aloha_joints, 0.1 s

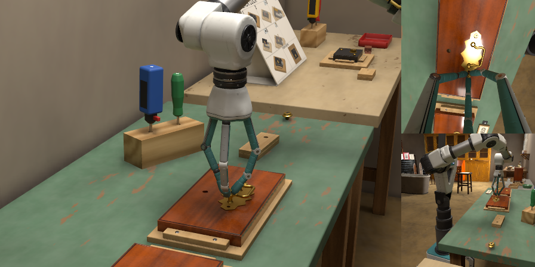R joints 121 -6 -113 87 -61 69 98, 409 204 912, 0 0 -100, -96 27 0, 7, tips 0 -8 199, 10 6 199, -9 6 199. Torso joints 283. Base. Camera -45 1258 1428, 41 -85 -33, -90 -44 1
[2.106, -0.103, -1.972, 1.518, -1.073, 1.196, 1.702, 0.04, 0.000, -0.008, 0.199, 0.010, 0.006, 0.199, -0.009, 0.006, 0.199, 0.283, 0.000, 0.000, 0.000]

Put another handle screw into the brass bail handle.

[2.099, -0.103, -1.979, 1.521, -1.081, 1.185, 1.705, 0.00, 0.000, -0.006, 0.199, 0.006, 0.004, 0.198, -0.004, 0.004, 0.198, 0.283, 0.000, 0.000, 0.000]
